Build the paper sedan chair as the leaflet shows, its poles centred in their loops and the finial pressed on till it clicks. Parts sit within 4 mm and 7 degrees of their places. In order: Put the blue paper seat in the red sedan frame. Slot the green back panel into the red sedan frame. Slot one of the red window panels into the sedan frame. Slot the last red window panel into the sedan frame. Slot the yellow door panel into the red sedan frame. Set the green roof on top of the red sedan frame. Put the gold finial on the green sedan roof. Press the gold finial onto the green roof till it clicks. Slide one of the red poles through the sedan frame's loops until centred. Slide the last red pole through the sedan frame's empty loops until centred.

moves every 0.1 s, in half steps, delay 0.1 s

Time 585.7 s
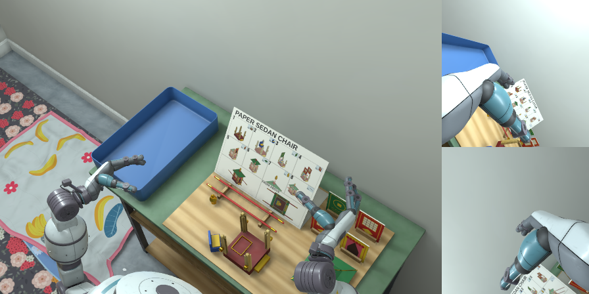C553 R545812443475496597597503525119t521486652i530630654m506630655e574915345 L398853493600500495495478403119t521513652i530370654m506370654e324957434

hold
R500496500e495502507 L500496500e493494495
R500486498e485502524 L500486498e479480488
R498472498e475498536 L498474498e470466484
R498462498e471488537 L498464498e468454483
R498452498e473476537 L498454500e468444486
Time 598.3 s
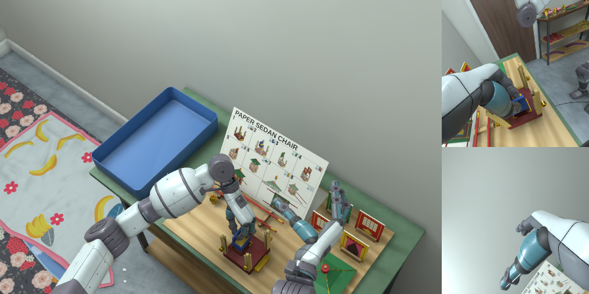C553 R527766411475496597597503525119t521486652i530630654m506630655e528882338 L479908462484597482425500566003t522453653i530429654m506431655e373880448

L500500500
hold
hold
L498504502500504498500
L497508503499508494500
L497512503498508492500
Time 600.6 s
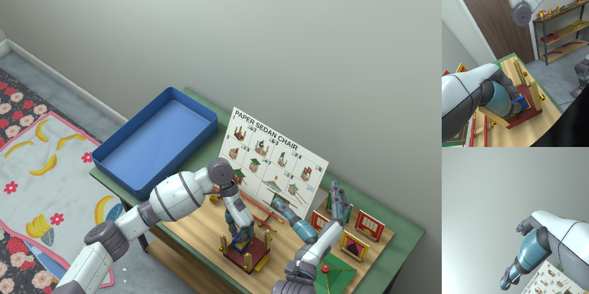C553 R528767411475496597597502525119t521487652i530629654m506629654e528883337 L478913463487598482428504570004t522454653i530429654m506431655e372882446

R537580549490492494500t500510500i500491500m500490500
R540588553489492494500t500510500i500491500m500490500 Li500499500m500498500
R538590551488490492500t500511500i500490500m500490500 Lt500501500i500499500
R538590551488490490500t500511500i500490500m500489500e496534454 Lt500505500i500495500m500495500
R538588553486488491500t500511500i500490500m500489500e502524454 L500496500t500507500i500493500m500493500
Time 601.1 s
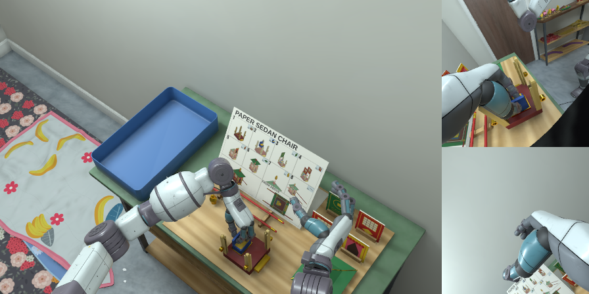C553 R536787423468506595595500532089t522503653i530612655m506613654e524895328 L478913463487598482428504570007t522456653i530427654m506428655e372882446

R538586553486488491500t500511500i500490500m500489500e506514462 L500474500i500495500
R538588553483488489500t500511500i500489500m500489500 L500446500i500498500
R540588553483488487500t500510500i500489500m500489500 L500418500i500501500
R538586553483486487500t500509500i500489500m500489500 L498402500t500501500i500499500m500499500
R540588553481486490500t500509500i500490500m500490500 L482400500t500505500i500496500m500495500
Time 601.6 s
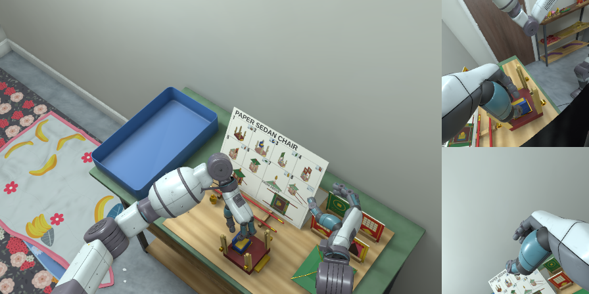C553 R545810437459523589590496543054t522520653i530595655m506595655e526899318 L478903463488598482428504570020t522462653i530421654m506422655e372879448

R538588553481486490500t500509500i500490500m500490500 L461412500t500508500i500492500m500492500
R539588555481486488500t500509500 L431438503t500509500i500492500m500492500e442476517
R537586555481486486500t500509500i500493500m500495500 L405466504e404470519
R537586555482488485500t500503500m500496500 L391486506e386476513
R535586556483488487500t500504500 L386494504e390486502
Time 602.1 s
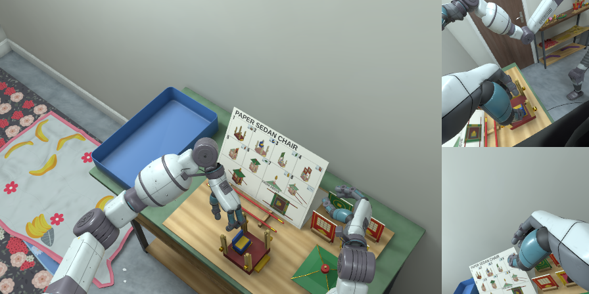C553 R555834450451541577583495555027t522534653i530581655m506582655e530895316 L466884463488598483428503570039t522471653i530413654m506413655e362872453

R537588555481488488500t500503499i500497499 L388498502e396496492
R541584555481488488500t500509498i500494498m500497499 L390500504e397494488
R539588555483488487500t500501500i500501500m500499500 L390504504
R537586555485488489500i500502501 L388504504
R535586556485488489500i500503501 L386504504
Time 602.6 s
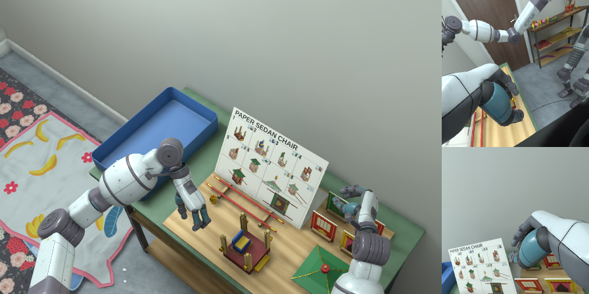C553 R565857464448557564576496565015t522541652i530575654m506577654e532889322 L438883464488598482428504569040t522472653i530412654m506412655e334869451

R535586556485490489500 L388502504
R535588556485492489500 L388502504
R530590555486492491500 L392502503500502502500
R527584547490494492500 L398504504e410458471
R520574543492496492500 L412502501
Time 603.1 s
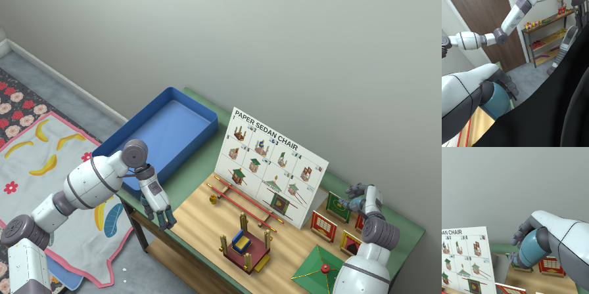C553 R573880477447569550568499573019t522538653i530578655m506578655e531880335 L410884465488598482428503570040t522472653i530412654m506412655e308863444

R511562532494498493500 L429500501
R503544524495498495500 L447500501
R501526512 L471502500
L490500500
R502502500
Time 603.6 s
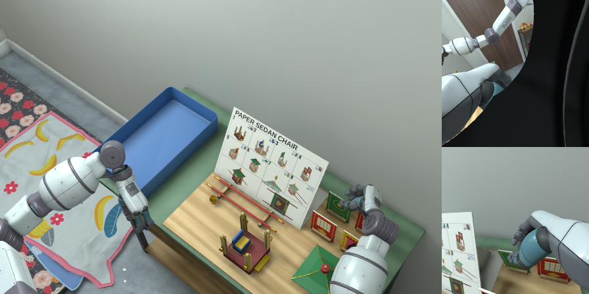C553 R576895484448573545565500576019t522538653i530578655m506578655e528876343 L393884465487598482429503570040t522472653i530412654m506412655e293855438

hold
hold
hold
R494514510
R489528517
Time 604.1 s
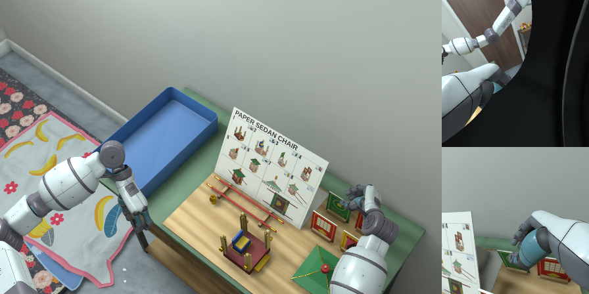C553 R576895484449573545566500575019t522538653i530578655m506578655e528876343 L393884465487598482429503570040t522472653i530412654m506412655e293855438

R488542519
R489540515t500502500i500497500m500498500
R488536511t500505500i500494500m500495500
R491528506i500494500m500495500
R497516503t500504500i500494500m500495500 L500500500
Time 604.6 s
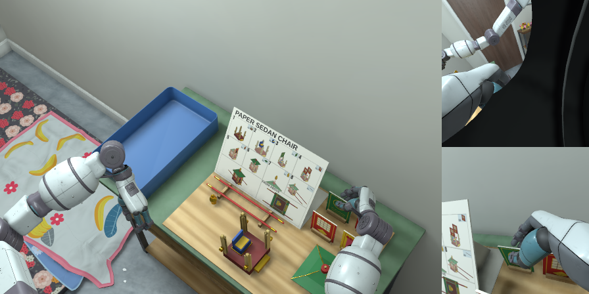C553 R573904488448573545566500575015t522540653i530575655m506576655e525878346 L393884465487598482429503570040t522472653i530412654m506412655e293855438

Rt500504500i500494500m500495500
Rt500504500i500493500m500495500
Rt500504500m500495500
Rt499500500i500497499m500499500
Rt500504498i500496498m500500499
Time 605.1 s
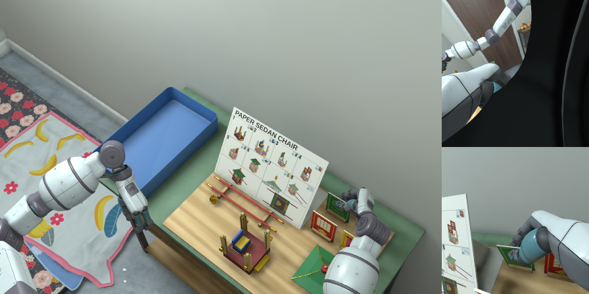C553 R573906488449573545566500575002t522545654i530567656m506568655e525878347 L393884465487598482429503570040t522472653i530412654m506412655e293855438

R498496500t501508497i500495497m500499498
R500472500t501510497i500494498m500498499
R500442500500498500500m500498499
R500410500500490500500
R495396497500480500500
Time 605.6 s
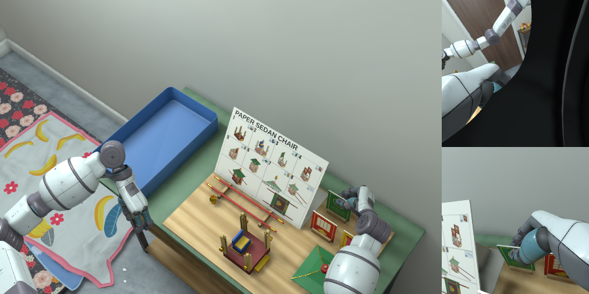C553 R573900488449573545566500576000t522547653i530566655m506568654e525877346 L393884465487598482429503570040t522472653i530412654m506412655e293855438

R490390490500472500500
R480392484500468500500
R467400472500464500500
R455410461500462500500e520458500
R442432449498460502500
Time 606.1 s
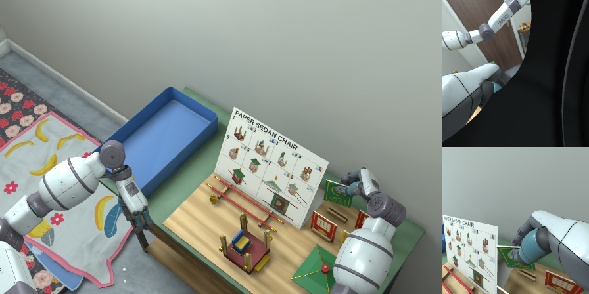C553 R568874485440573532546499589000t522547653i530566655m506568654e530863351 L393884465487598482429503570040t522472653i530412654m506412655e293855438

R432450443498458502500
R428474442498458502500
R428486442498458502500
R424496445498458502500
R421498450498458502500
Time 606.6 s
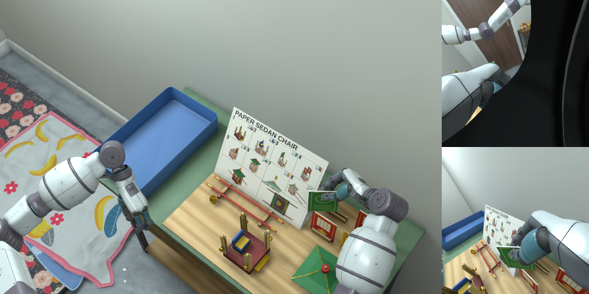C553 R551862470433574510513499599000t522547653i530566655m506568654e532863347 L393884465487598482429503570040t522472653i530412654m506412655e293855438

R415498459498458502500
R411498466498458502500
R407498475498458502500
R402498485498458500500e479500527
R397498496498458500500e489484525
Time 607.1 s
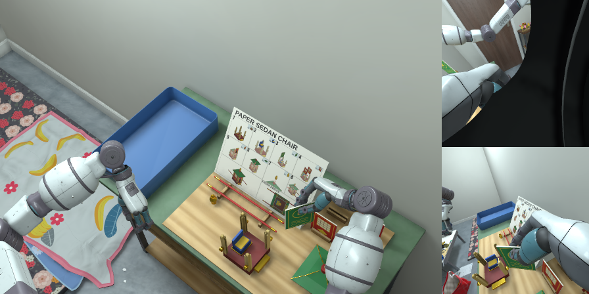C553 R530861459434573486478499598000t522547653i530566655m506568654e529867349 L393884465487598482429503570040t522472653i530412654m506412655e293855438

R394498503498458502500e499466523
R392498513498460502500e498452529
R388500522498460502500e490444539
R384502530498462502500e480440549
R384504532500466502500e473444553
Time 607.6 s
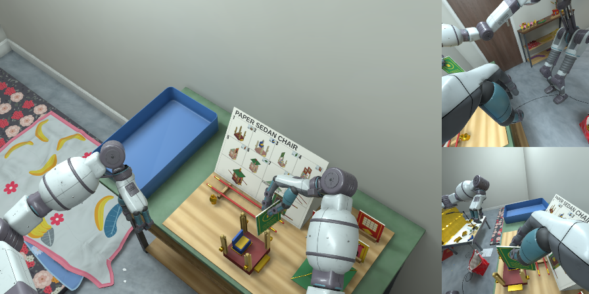C553 R504860459443573463445500584000t522547653i530566655m506568654e527859356 L393884465487598482429503570040t522472653i530412654m506412655e293855438

R394506529500472500500e460460552
R405512525500476500500e451482550
R429520520500484500500
R454526514500490500500
R479516507
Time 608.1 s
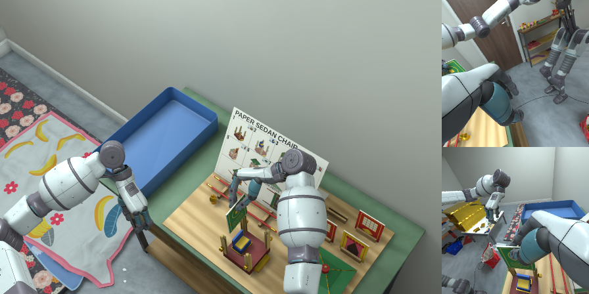C553 R479862465454573450426500568000t522547653i530566655m506568654e518850369 L393884465487598482429503570040t522472653i530412654m506412655e293855438

R492506502500498502500
hold
R500500498500500500500
hold
hold
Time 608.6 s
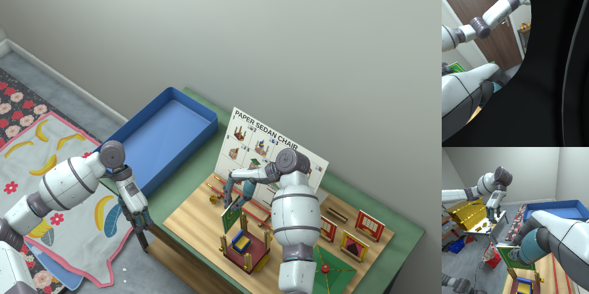C553 R476864466455573449425500566000t522547653i530566655m506568654e515851370 L393884465487598482429503570040t522472653i530412654m506412655e293855438

R500502502
R500506500500506502500
R500508500503512503500
R500512498503512503500
R500510500
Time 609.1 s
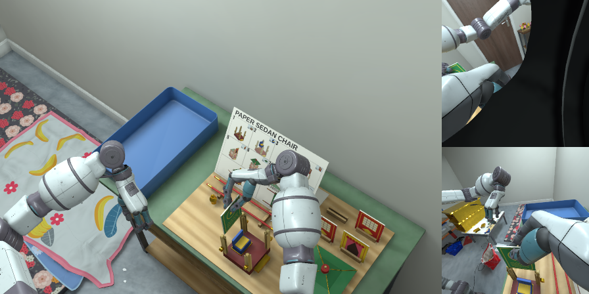C553 R476865466452573451428499569000t522547653i530566655m506568654e517854368 L393884465487598482429503570040t522472653i530412654m506412655e293855438

R498512500
R500514502
R500514500
R500512500
R500510500
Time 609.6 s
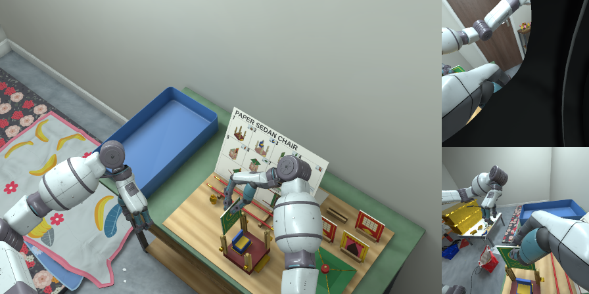C553 R476868466450573453430498571000t522547653i530566655m506568654e517856367 L393884465487598482429503570040t522472653i530412654m506412655e293855438

R500510500
R500512500500502500500
hold
hold
Rt502508498i499493497m500497499
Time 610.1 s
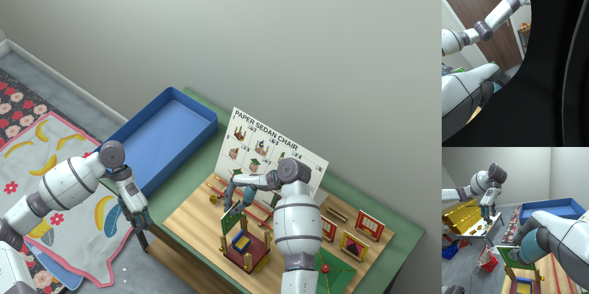C553 R476871466450573453430498571000t522547653i530566655m506568654e517858366 L393884465487598482429503570040t522472653i530412654m506412655e293855438

hold
R500504500
R500520500
R500540500
R500558500
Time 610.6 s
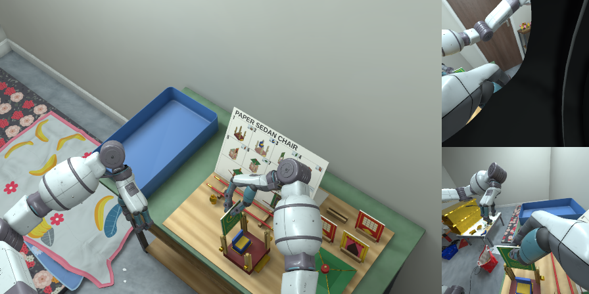C553 R476872466450573453430498571000t522546653i529566655m506568654e517859366 L393884465487598482429503570040t522472653i530412654m506412655e293855438

R500568500e495524495
R500572500
R500570498
R500564498
R500552500t501506498i500495498m500498499
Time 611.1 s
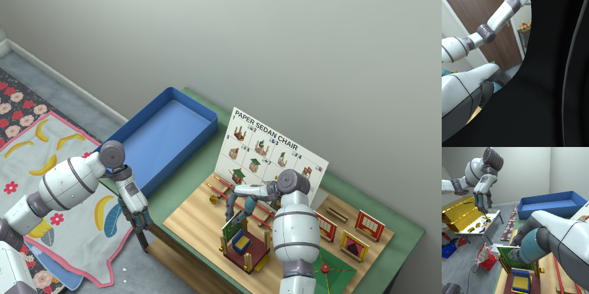C553 R476889466450573453430498571000t522546653i529566655m506568654e515865365 L393884465487598482429503570040t522472653i530412654m506412655e293855438

R500540500t500502500i500498500m500499500
R500528500t500499500i500501500m500501500
R500514500
Rt500499500m500501500
Ri500501500m500501500
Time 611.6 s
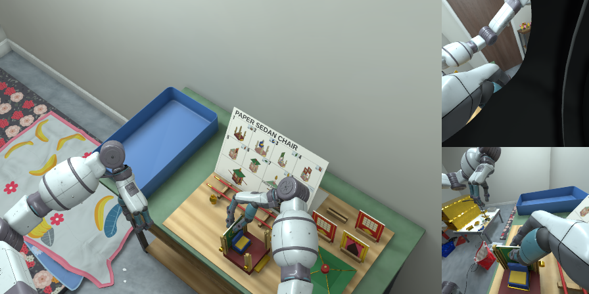C553 R476898466450573453430498571002t522545653i530567655m506569654e513869364 L393884465487598482429503570040t522472653i530412654m506412655e293855438

Rt500497500i500503500m500503500
Rt500493500i500509500m500507500
Ri500509500m500507500
Rt500497500
R500496500
R503476503m500501500
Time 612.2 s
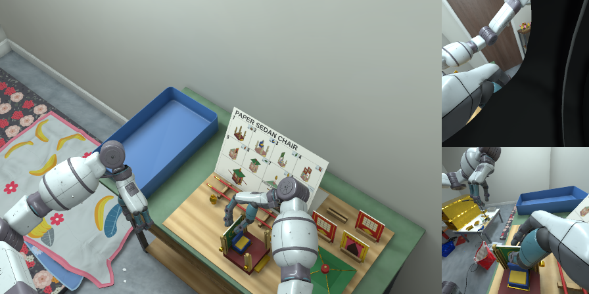C553 R476898466450573453430498571018t521538653i530577655m506576654e513869364 L393884465487598482429503570040t522472653i530412654m506412655e293855438

R510450508m500501500
R532434515500510500500t500499500i500501500m500501500e521464502
R556438521500522500500m500501500e534466488
R578458520500532500500e542478475
R584478520500536500500
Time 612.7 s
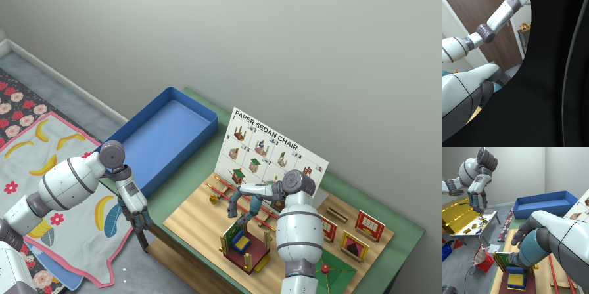C553 R482887469447573457435498576020t522538653i530578655m506578654e517863364 L393884465487598482429503570040t522472653i530412654m506412655e293855438

R582496519500540500500
R578504518500540500500
R572506513500540500500
R568506510500538500500
R567506506500538500500
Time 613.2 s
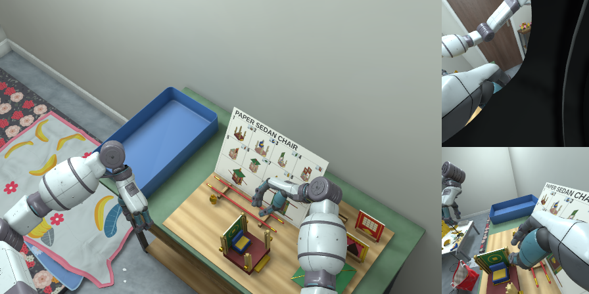C553 R502885475435573476464498593020t522537653i530578655m506578654e526863355 L393884465487598482429503570040t522472653i530412654m506412655e293855438

R566506504500538500500
R564508500500540500500
R563506496500540498500e538514440
R562504495500538498500e538510439
R561504491500538500500e534510439
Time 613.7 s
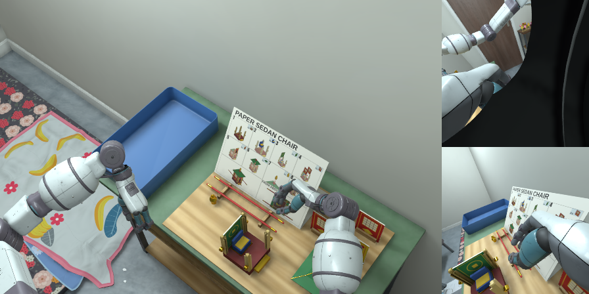C553 R517886477431572496494499600020t522537653i530578655m506578654e534867342 L393884465487598482429503570040t522472653i530412654m506412655e293855438

R563508486500538500500
R564504484500540500500
R564506482500538500500
R565506478500538500500
R568506475500538500500
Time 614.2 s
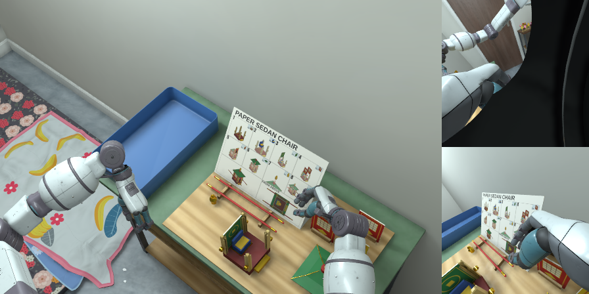C553 R535887474435573521531500595020t522537653i530578655m506578654e542870327 L393884465487598482429503570040t522472653i530412654m506412655e293855438

R572510472500538500500
R574516474500536498500
R573520476500532498500e517498455
R554530484500526500500
R533534493500518500500
